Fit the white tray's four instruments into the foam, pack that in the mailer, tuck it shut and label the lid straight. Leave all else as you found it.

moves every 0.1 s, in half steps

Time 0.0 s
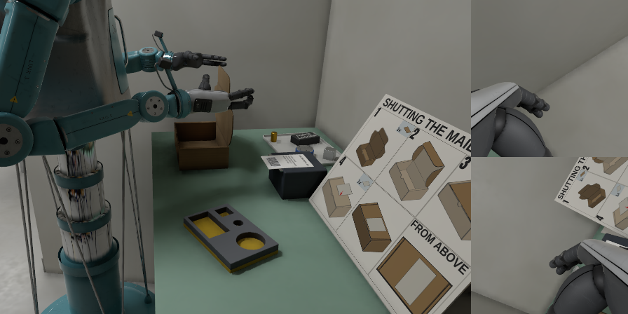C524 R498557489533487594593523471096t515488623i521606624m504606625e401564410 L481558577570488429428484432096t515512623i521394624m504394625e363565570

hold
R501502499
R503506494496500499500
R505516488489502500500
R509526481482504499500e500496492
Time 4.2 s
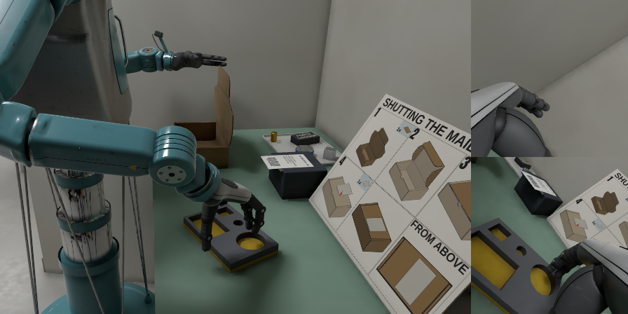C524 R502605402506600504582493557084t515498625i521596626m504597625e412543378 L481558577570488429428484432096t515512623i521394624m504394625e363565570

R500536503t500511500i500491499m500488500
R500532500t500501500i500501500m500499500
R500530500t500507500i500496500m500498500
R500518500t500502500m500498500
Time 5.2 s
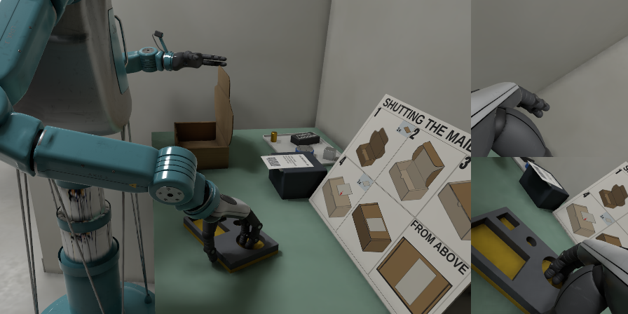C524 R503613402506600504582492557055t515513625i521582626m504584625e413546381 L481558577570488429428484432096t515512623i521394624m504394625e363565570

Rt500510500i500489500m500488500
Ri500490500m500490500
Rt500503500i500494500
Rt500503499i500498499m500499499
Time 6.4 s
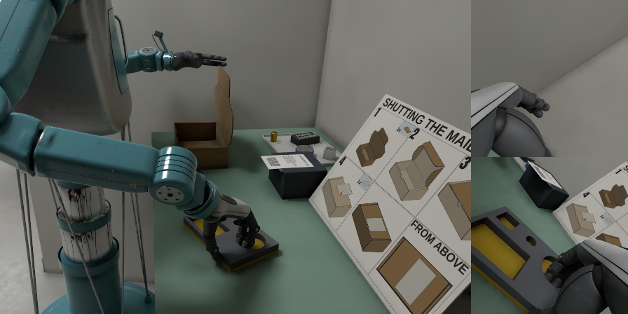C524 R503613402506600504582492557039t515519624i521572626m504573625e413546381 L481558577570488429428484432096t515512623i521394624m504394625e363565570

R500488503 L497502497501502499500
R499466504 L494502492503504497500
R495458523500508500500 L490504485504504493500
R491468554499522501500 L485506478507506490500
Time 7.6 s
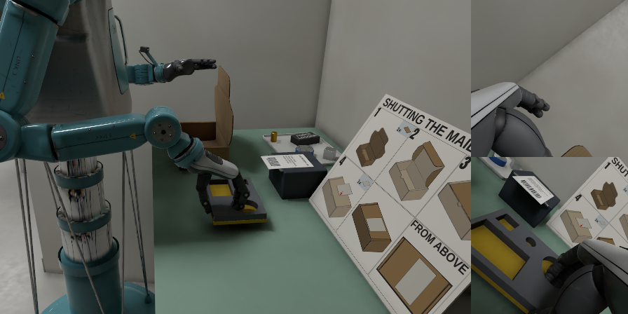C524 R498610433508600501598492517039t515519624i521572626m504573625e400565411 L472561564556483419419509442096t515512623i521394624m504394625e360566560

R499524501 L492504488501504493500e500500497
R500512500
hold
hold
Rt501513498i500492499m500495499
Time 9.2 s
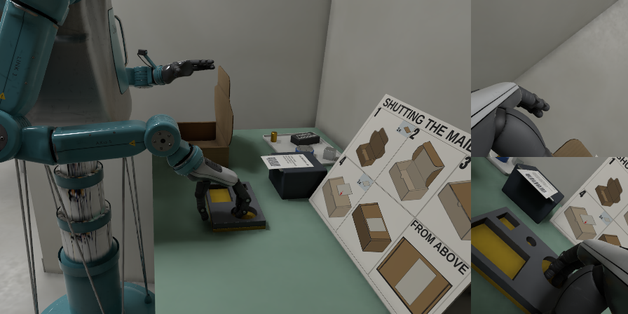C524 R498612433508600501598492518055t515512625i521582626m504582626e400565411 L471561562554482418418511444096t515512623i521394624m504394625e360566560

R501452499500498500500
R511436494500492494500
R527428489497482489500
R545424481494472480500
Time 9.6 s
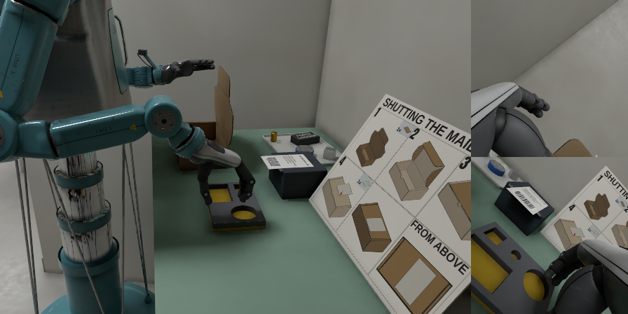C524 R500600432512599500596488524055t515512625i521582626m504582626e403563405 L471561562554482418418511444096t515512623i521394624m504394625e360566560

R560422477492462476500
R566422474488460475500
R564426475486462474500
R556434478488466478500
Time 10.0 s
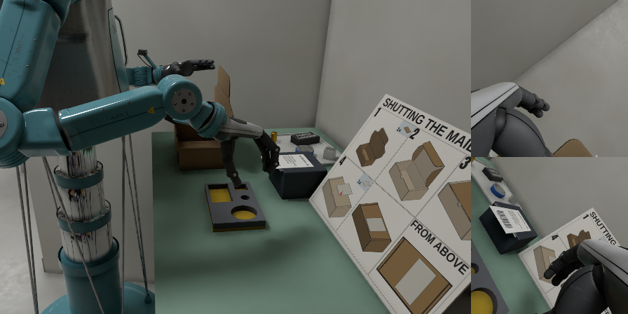C524 R514584426530595498583475551055t515512625i521582626m504582626e415554388 L471561562554482418418511444096t515512623i521394624m504394625e360566560

R543448483489474482500
R525470491494486489500
hold
hold
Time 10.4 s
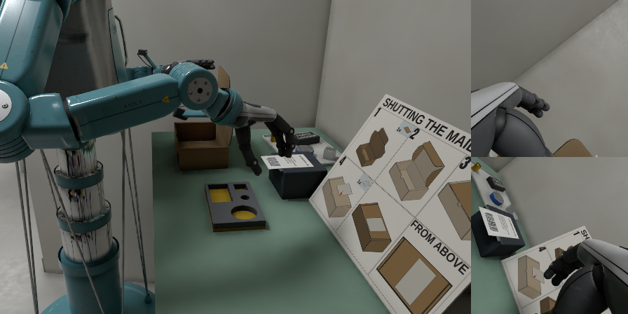C524 R520576424538592497573471562055t515512625i521582626m504582626e420548381 L471561562554482418418511444096t515512623i521394624m504394625e360566560

hold
hold
hold
B499500506
B498499517
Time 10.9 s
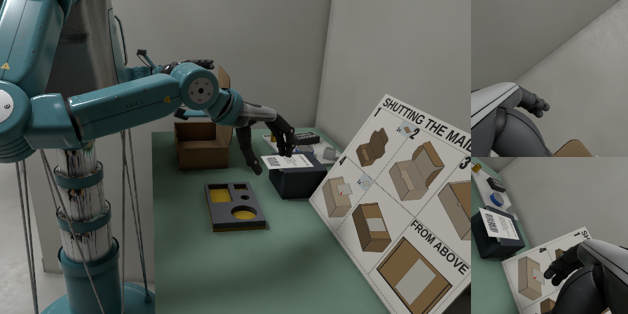C524 R521576426538592498573471562055t515512625i521582626m504582626e421548381 L469561563555482419419511443096t515512623i521394624m504394625e360566560

B497498529
B496497540
B495496550
B494495559
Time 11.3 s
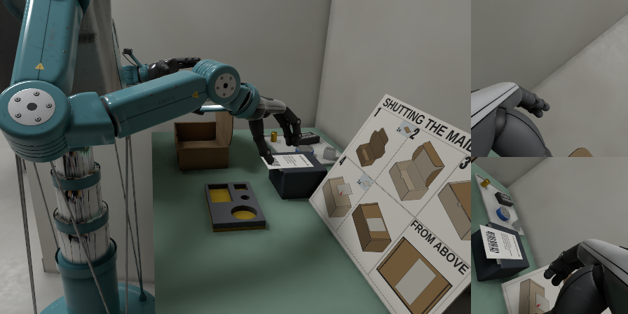C524 R528576441538592503564471572055t515512625i521582626m504582626e433548383 L458561570566482427427511432096t515512623i521394624m504394625e351566553

B494494566
B493494571
B493494574
B493494575
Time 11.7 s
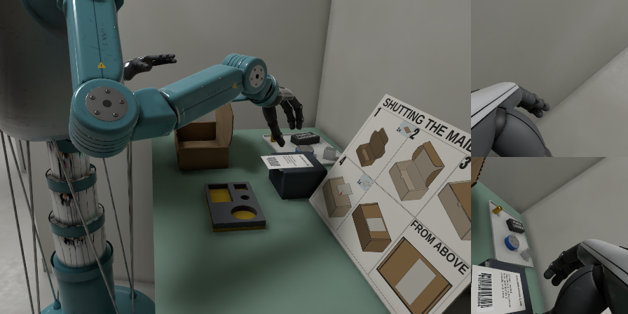C524 R534576467537592511546471584055t515512625i521582626m504582626e454548390 L437561578580482443444511418096t515512623i521394624m504394625e337566538

B493494574
B493495571
B493495567
B494495561
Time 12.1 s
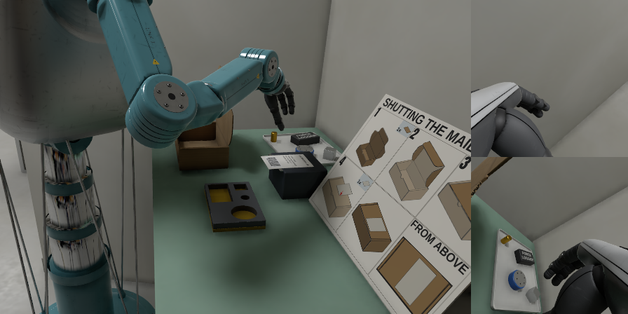C524 R534576494533592519527472592055t515512625i521582626m504582626e473548401 L416561581591482462463511408096t515512623i521394624m504394625e326566520

B495496553
B496497544
B497498533
B498498521
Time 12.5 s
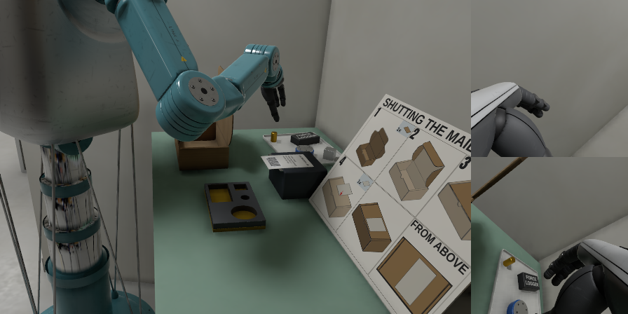C524 R531576509531592523515471595055t515512625i521582626m504582626e484548410 L403561581595482473475511404096t515512623i521394624m504394625e322566508

B499499509
hold
hold
R500500500
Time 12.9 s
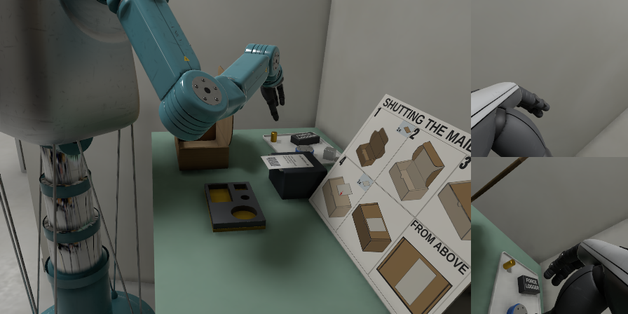C524 R531576510530592523515471595055t515512625i521582626m504582626e485548411 L403561581595482474476511404096t515512623i521394624m504394625e321566506

hold
hold
hold
R524510509496506502500
R550524519492512506500
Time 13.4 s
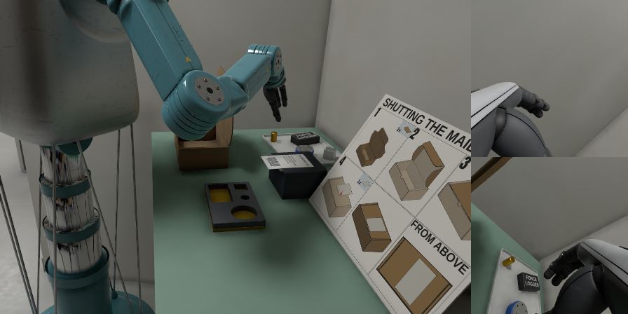C524 R535578511530593521518473595055t515512625i521582626m504582626e486548413 L403561581595482474476512404096t515512623i521394624m504394625e321566506

R573534530488518508500
R586540534483522509500
R593540535482524508500
R593542535483524506500
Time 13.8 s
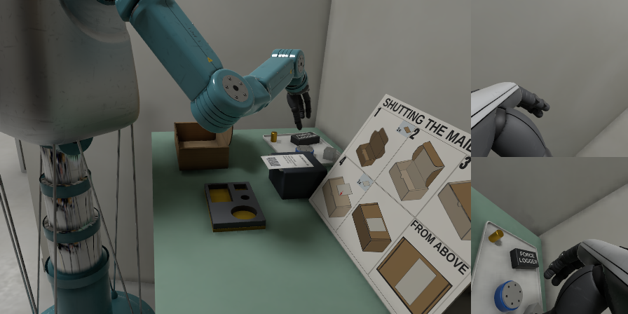C524 R553586517526596505534486593055t515512625i521582626m504582626e496550428 L403561581595482474476511404096t515512623i521394624m504394625e321566506

R592542536482526505500
R590542535483524503500
R577536531485520502500
R559530525487516502500
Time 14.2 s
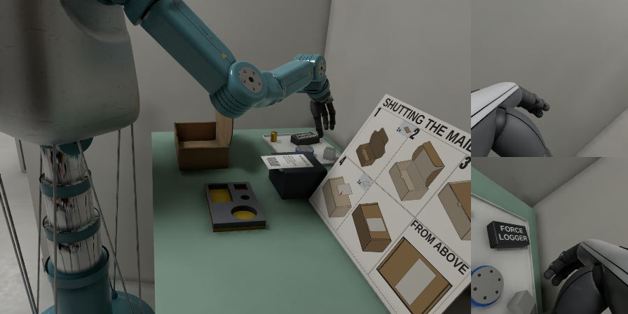C524 R570595523522597489549499587055t515512625i521582626m504582626e504550449 L403561581595482474476511404096t515512623i521394624m504394625e321566506

R533516514493510499500
hold
hold
R500500500
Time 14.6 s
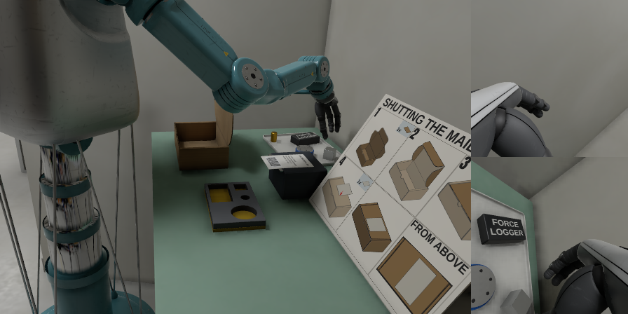C524 R573596524522596486551500586055t515512625i521582626m504582626e505549455 L403561581595482474476511404096t515512623i521394624m504394625e321566506

hold
R503512500
R504530498
R506544497t500504499i500499499m500498499
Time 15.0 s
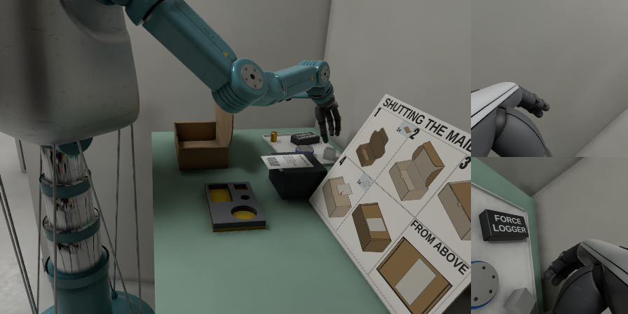C524 R574600524523596487551500586055t515512625i521582626m504582626e504549456 L403561581595482474476511404096t515512623i521394624m504394625e321566506

R506546497t500508499i500496499m500497499
R503542497t500504500i500496500m500496500
R503538497t500507500i500495500m500497500
R503528497500498500500t500499500i500499500
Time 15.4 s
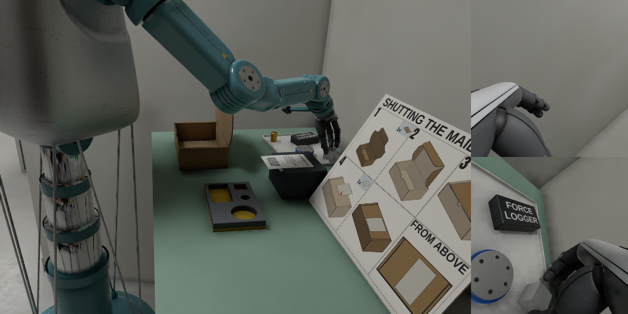C524 R575608524523596487551500586045t515518624i521577625m504578625e503550458 L403561581595482474476511404096t515512623i521394624m504394625e321566506

R501514499
hold
hold
Rt500505500i500495500m500495500
Rt500511500i500489500m500489500
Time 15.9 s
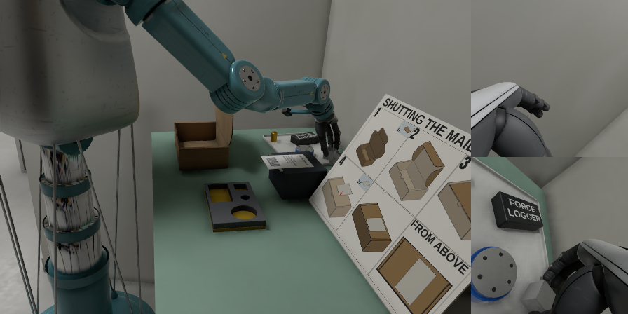C524 R575610523523597487551500586044t515518624i521576625m504577625e503551459 L403561581595482474476511404096t515512623i521394624m504394625e321566506

Rt500511500i500488500m500488500
Rt500503500i500496500m500496500
Rt500505499i500497499m500499499
Rt501515496i500491497m500497498
Rt502524492i499485495m500493497
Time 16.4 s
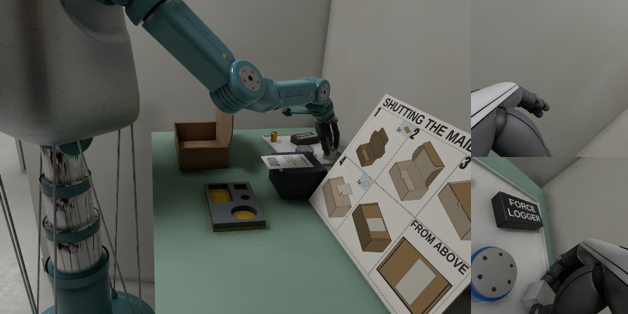C524 R575610523523597487551500586027t515526624i521568625m504568625e503551459 L403561581595482474476511404096t515512623i521394624m504394625e321566506

hold
Rt502523492i499484495m501491497
Rt502522493m501491498
hold
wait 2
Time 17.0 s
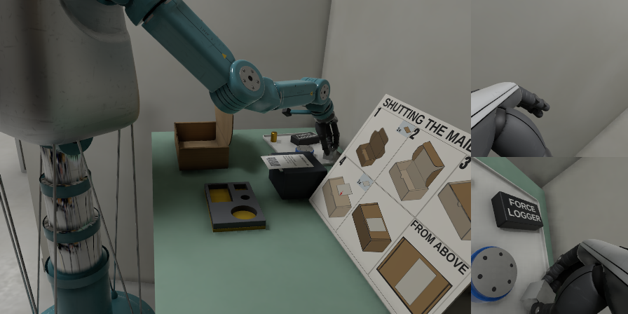C524 R575610523523597487551500586025t515528624i520567625m504567625e503551459 L403561581595482474476511404096t515512623i521394624m504394625e321566506

R499476499
R494452497
R481438488499496501500
R462438476497490503500
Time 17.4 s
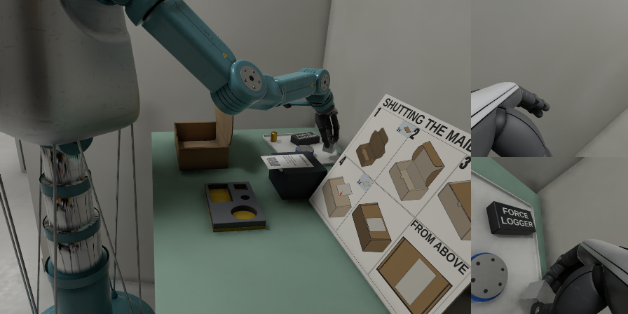C524 R574604523523597487550500586025t515528624i520567625m504567625e504550454 L403561581595482474476511404096t515512623i521394624m504394625e321566506

R441446461497486506500
R426456450497482506500e489496415
R420460448495480506500
R419458446495480506500
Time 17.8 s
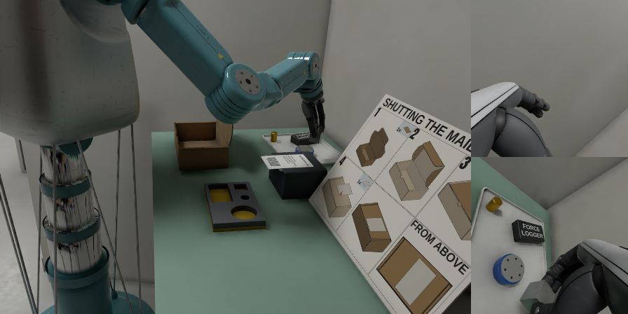C524 R561593514522597487540503591024t515528624i520567625m504567625e502549437 L403561581595482474476511404096t515512623i521394624m504394625e321566506

R422460443496480507500
R423462439496480507500
R426462436495478509500
R428464433495478509500e473468426
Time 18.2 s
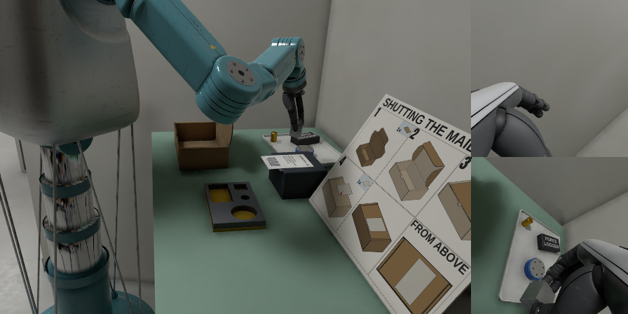C524 R542584500519597487524508597024t515528624i520567625m504567625e499542419 L403561581595482474476511404096t515512623i521394624m504394625e321566506

R431468427495476509500e461476431
R434474424495476509500
R436490422496476507500
R434508422496476507500
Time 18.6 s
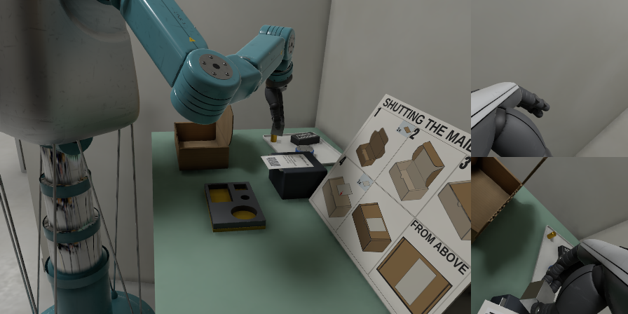C524 R528579485517598487506512599024t515528624i520567625m505567625e488538405 L403561581595482474476511404096t515512623i521394624m504394625e322566506

R435528426493476507500
R437542430495478506500
R440554436496480507500
R444558442496480507500
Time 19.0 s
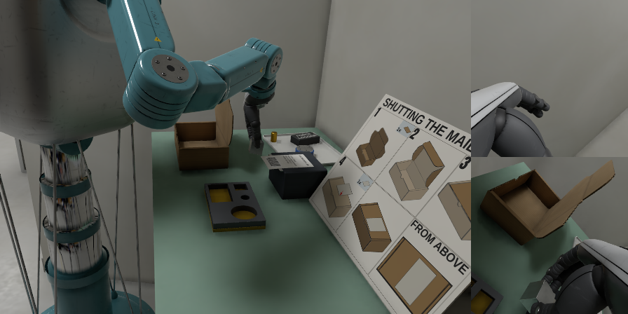C524 R515587470515598487489515598024t515528624i520567625m505567625e472537395 L403561581595482474476511404096t515512623i521394624m504394625e322566506

R460558458496486504500
R474554473497492503500
R485550486499496501500
R494544495
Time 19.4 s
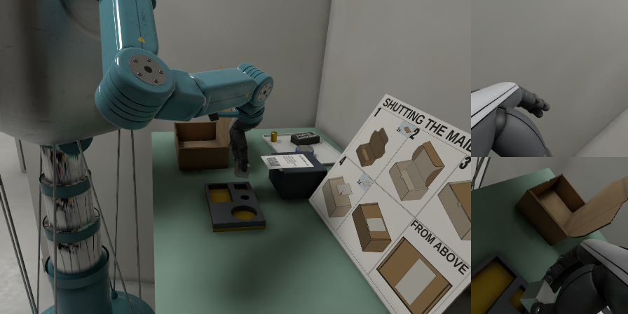C524 R508599464513598486482516597024t515528624i520567625m505567625e465537393 L403561581595482474476511404096t515512623i521394624m504394625e322566506

R499526499500498500500
hold
hold
hold
R500502500
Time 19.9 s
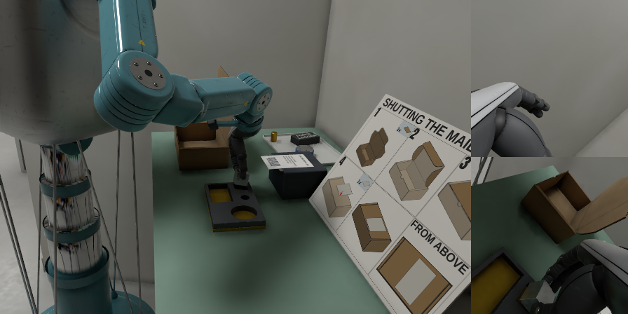C524 R508602463513598487481516597024t515528624i520567625m505567625e465538394 L403561581595482474476511404096t515512623i521394624m504394625e322566506

R499506501500500497500
R499510501501498496500
R499508501
R500508500
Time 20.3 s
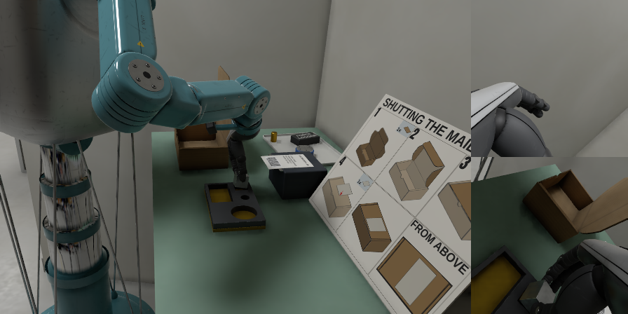C524 R508604464515598487480516597024t515528624i520567625m505567625e464539394 L403561581595482474476511404096t515512623i521394624m504394625e322566506

R500504503
R503502506
R505500510
R504500507503500497500
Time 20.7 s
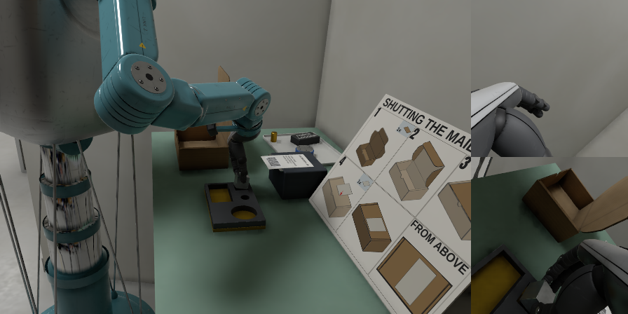C524 R508605464515598487480516597024t515528624i520567625m505567625e465539395 L403561581595482474476511404096t515512623i521394624m504394625e322566506

R500502500511500491500
R496506493518500487500
R493508490521500487500
R494508492521500487500
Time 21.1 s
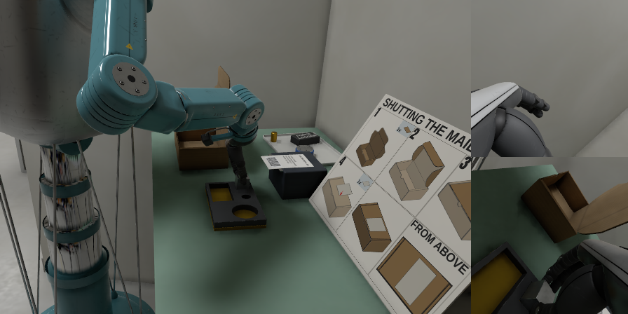C524 R508606464523597498481507598024t515528624i520567625m505567625e457539393 L403561581595482474476511404096t515512623i521394624m504394625e322566506

R496510493517500488500
R497510494
R497508497
hold
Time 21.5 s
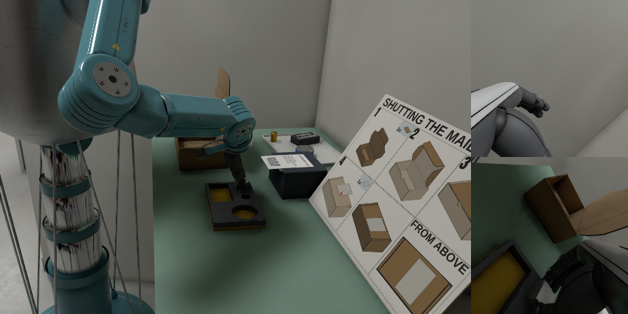C524 R508609463528596505481500598024t515528624i520567625m505567625e452539393 L403561581595482474476511404096t515512623i521394624m504394625e322566506

hold
R500500500
hold
Rt501521494i500486497m500492497
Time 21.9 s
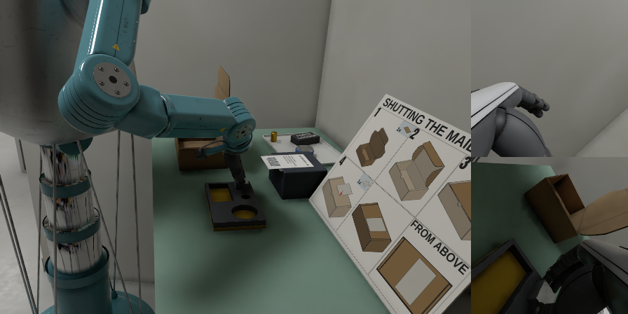C524 R508609463528596505481500598024t515528624i520567625m505567625e452540393 L403561581595482474476511404096t515512623i521394624m504394625e322566506

R500500500t500509498i500494499m500496499
Rt500499500i500501500m500501500
hold
Rt500499500i500502500m500502500
Rt500499500i500502500m500502500
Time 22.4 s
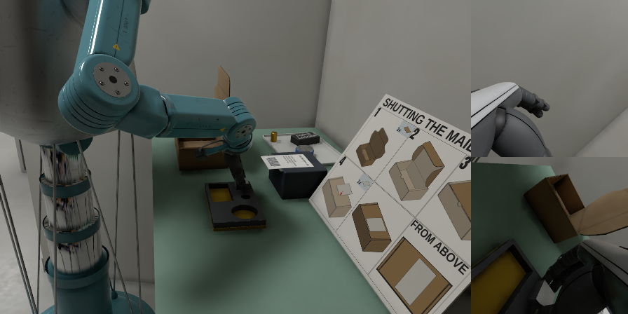C524 R508609464528596505481500598029t515525624i520568625m504569625e452540393 L403561581595482474476511404096t515512623i521394624m504394625e322566506

Rt500497500i500504500m500504500
Rt500494500i500507500m500505500
Rt500495500i500507500
Rt500497500i501506500
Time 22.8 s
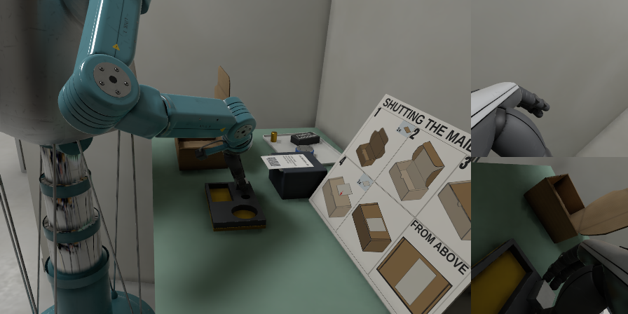C524 R508609463528596505481500598040t515520624i520576625m504574625e452540393 L403561581595482474476511404096t515512623i521394624m504394625e322566506

Ri501503500
R497484500i500498500
R494458500t500498500i500498500m500502500e484496496
R506438505500502500500e487500499
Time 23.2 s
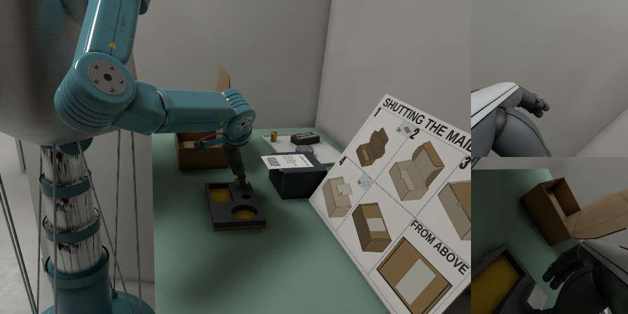C524 R507603464528596505481500598042t515519624i521575625m504575625e451539392 L403561581595482474476511404096t515512623i521394624m504394625e322566506

R523430511501506501500i500501500e499514510
R547428520504510504500t500497500i500503500m500503500e527520515
R565426527506514505500t500498500i500501500m500501500e557516515
R573426533506514505500t500494500i500505500m500505500
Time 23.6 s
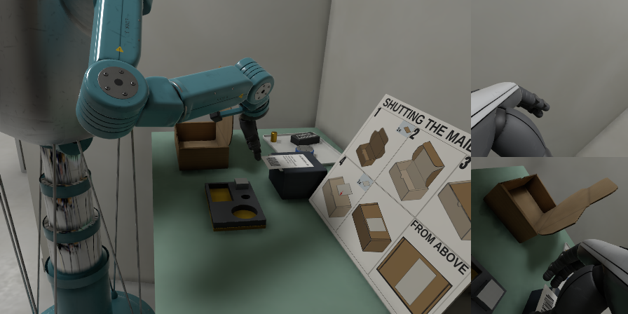C524 R518587468526596506489497599046t515516624i521577625m504578625e456542394 L403561581595482474476511404096t515512623i521394624m504394625e321566506

R575428534506516505500t500499500i500501500m500501500
R574434541507520507500t500494500i500506500m500506500
R573438551507522510500t500499500i500501500m500501500
R570448565507526510500t500494500i500506500m500506500
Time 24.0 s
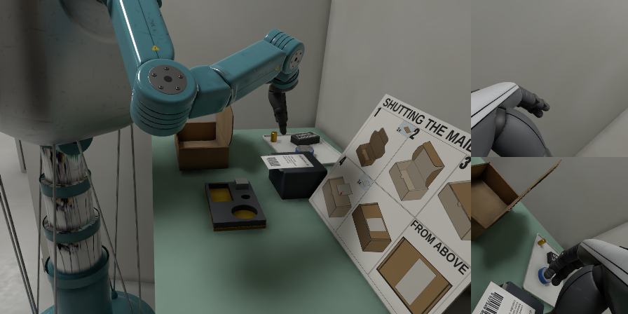C524 R533574478520598507504492600055t515512624i521582625m504582625e474541399 L403561581595482474476511404096t515512623i521394624m504394625e321566506

R566458576509532511500t500499500i500501500m500500499
R560470586510536512500t500494500i500506500m500505500
R554482592510538512500t501498500i500501500m500501500
R547494596509538514500t501494500i500505500m500506500
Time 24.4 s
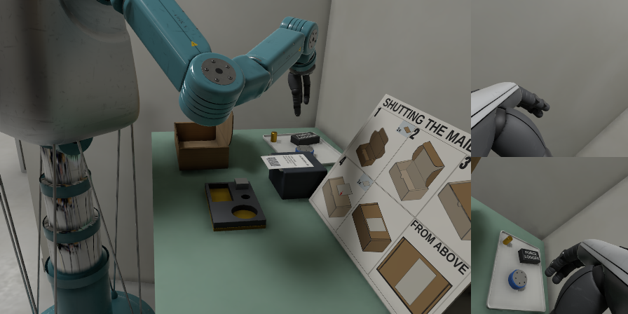C524 R545568496513599509531488594063t515508624i521586625m504586625e492540410 L403561581595482474476511404096t515512623i521394624m504394625e321566506

R543502600509540514500t500498500i500500501m500501500
R539514602508540515500t500495500i500505500m500506500e548520589
R535524601508538515500t500497500i500502500m500501500
R532536601508536515500t500495500i500506500m500506500
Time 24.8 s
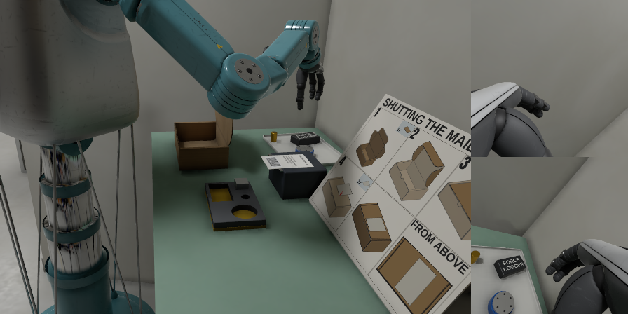C524 R554571517504599511558489581072t515503624i521590625m504590625e504543428 L403561581595482474476511404096t515512623i521394624m504394625e321566506

R529544598506536514500i500503500m500501500
R526554595505534513500t500495500i500505500m500506500
R523560593503530511500t500496500i500504500m500501500
R520568590503528511500t500495500i500506500m500506500
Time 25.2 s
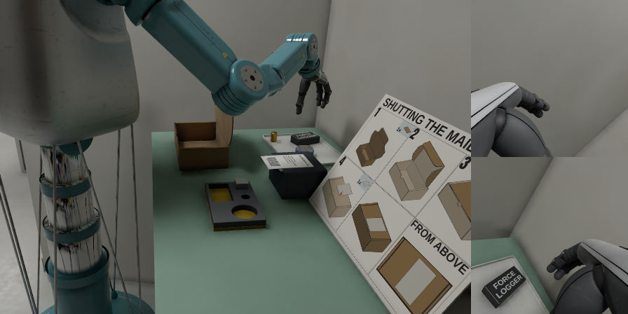C524 R560582536496599514577494564083t515497624i521596626m504594625e504549451 L403561581595482474476511404096t515512623i521394624m504394625e321566506

R519572586502526510500t500495500m500502500
R514570576500524508500t500495500i500504500m500507500
R509562566500520508500t500493499i500507499m500510500
R504544545500512506500
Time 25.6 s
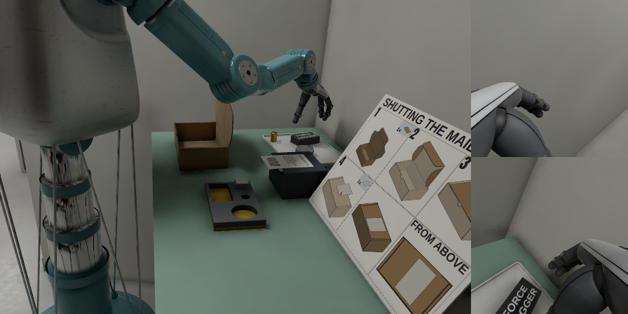C524 R563595551491598515587500550096t515490624i521604625m504604626e502549472 L403561581595482474476511404096t515512623i521394624m504394625e321566506

R499520521500504500500
hold
hold
hold
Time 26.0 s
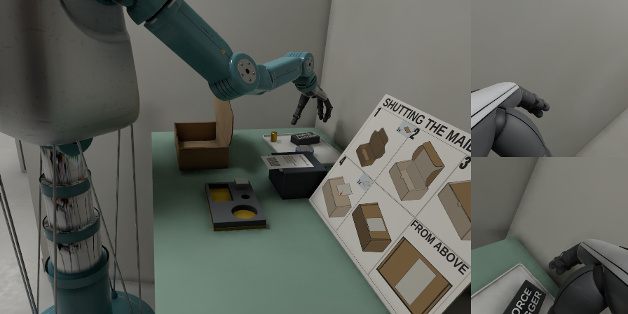C524 R563597552492598515587500549096t515488623i521604625m504607625e501549475 L403561581595482474476511404096t515512623i521394624m504394625e321566506

hold
R497522503
R496542504500502500500i500501500m500499500
R496548504
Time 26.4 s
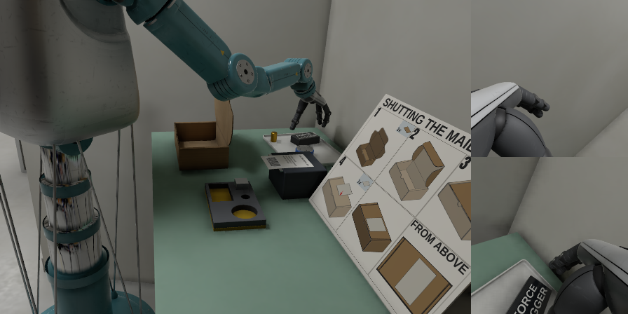C524 R563601553492599515587500549096t515488623i521604625m504606625e500549476 L403561581595482474476511404096t515512623i521394624m504394625e321566506

R497544506t500501500m500498500
R499540504m500499500
R500534503
R499520501
